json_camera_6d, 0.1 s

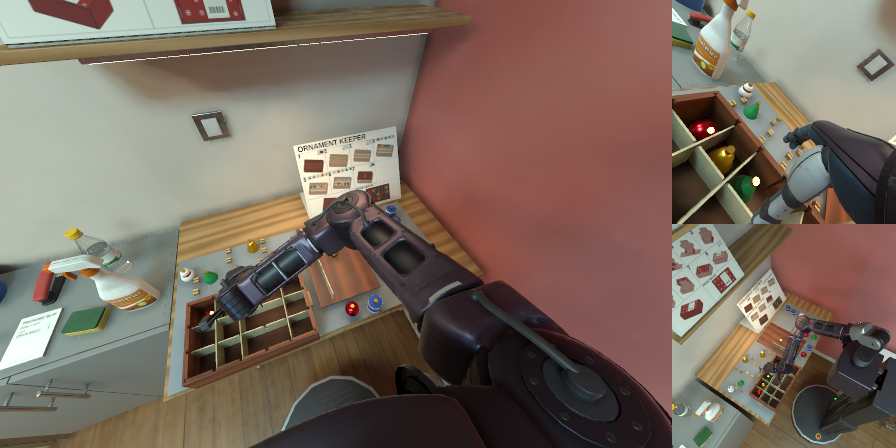R -251 179 605, -4 58 81, -53 -70 48, 81, tips 12 -10 103, 20 89 104, 5 89 105, -8 34 55, -18 33 50. Base. Head -20 50. Camera 703, 0 -64 -77
{"arm": {"position": [-0.251, 0.179, 0.605], "rotation": [-0.844, 0.415, -0.339, -0.534, -0.698, 0.476], "gripper": 0.081, "thumb": [0.012, -0.010, 0.103], "index": [0.020, 0.089, 0.104], "middle": [0.005, 0.089, 0.105], "ring": [-0.008, 0.034, 0.055], "little": [-0.018, 0.033, 0.050]}, "base": [0.000, 0.000, 0.000], "head": [-0.350, 0.874]}

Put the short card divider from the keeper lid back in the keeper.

{"arm": {"position": [-0.243, 0.176, 0.608], "rotation": [-0.810, 0.453, -0.371, -0.585, -0.672, 0.455], "gripper": 0.066, "thumb": [0.012, 0.001, 0.104], "index": [0.020, 0.074, 0.105], "middle": [0.005, 0.076, 0.105], "ring": [-0.008, 0.034, 0.055], "little": [-0.017, 0.033, 0.050]}, "base": [0.000, 0.000, 0.000], "head": [-0.349, 0.874]}
